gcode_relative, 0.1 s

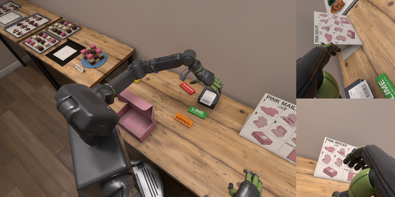R 467 -297 1098, 46 45 -76, 81 14 57, 64, tips 16 7 125, 21 86 125, 4 86 125, -13 86 122, -27 89 109. L 613 153 1082, 16 9 -98, -55 84 -2, 96, tips 15 32 111, 22 -125 111, 4 -126 112, -13 -127 108, -29 -122 88. Base. Camera 138 -318 1842, 17 58 -80, 92 -38 -8

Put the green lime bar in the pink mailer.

T1 G91 G1 X0.6 Y0.3 Z-0.2
T2 G91 G1 X0.9 Y0.5 Z-23.8
